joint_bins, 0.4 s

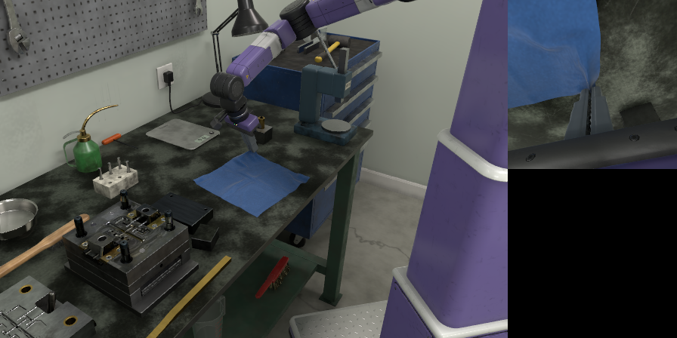R joints -32 68 -113 88 -112 93 4, 483 383 39, 24 -35 -91, 83 56 0, 2. Torso joints 608. Camera -808 672 734, 84 -19 -51, -22 -98 1

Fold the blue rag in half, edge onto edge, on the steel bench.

128 129 129 130 129 129 129 0 128
